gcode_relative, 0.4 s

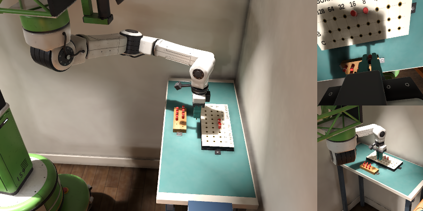R 801 212 914, -1 0 -100, 14 -99 0, 11. Base. Camera 861 -804 1778, -17 76 -63, 98 21 -1

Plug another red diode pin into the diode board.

G91 G1 X74.3 Y-15.3 Z-2.0 A0.0 B0.0 C0.0 S0.0
